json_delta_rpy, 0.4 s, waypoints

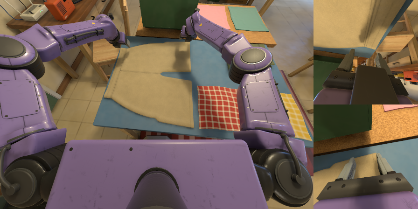R 794 -199 837, 67 -7 -74, -10 -100 0, 62. L 724 217 837, 59 -6 -81, 10 100 0, 65. Base. Head 0 66. Camera 88 0 1287, 42 0 -91, 0 -100 0

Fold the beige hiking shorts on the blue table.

{"right": {"position": {"x": 14.4, "y": 6.4, "z": -24.8}, "rotation": {"roll": 0.1, "pitch": -0.4, "yaw": -0.1}}, "left": {"position": {"x": 10.4, "y": -7.4, "z": -26.5}}}
